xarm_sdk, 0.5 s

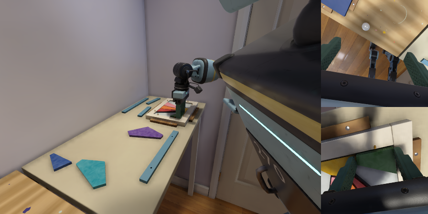R 268 -470 38, 0 1 -100, 34 94 1, 65. L 523 207 272, 0 0 -100, 0 -100 0, 110. Base. Camera 306 192 336, 9 -92 -37, -100 -9 -1
right.set_servo_cartesian([268.1, -469.7, 38.3, 179.5, 0.0, 160.0])
right.set_gripper_position(504)
left.set_servo_cartesian([523.0, 207.3, 272.0, 179.9, -0.1, 0.1])
left.set_gripper_position(850)
base.move(0.0, 0.0, 0.0)

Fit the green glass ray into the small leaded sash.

right.set_servo_cartesian([268.2, -469.6, 35.7, 179.5, 0.0, 160.0])
right.set_gripper_position(581)
left.set_servo_cartesian([522.9, 207.4, 272.0, 179.9, -0.1, 0.1])
base.move(-0.2, 0.2, 0.0)
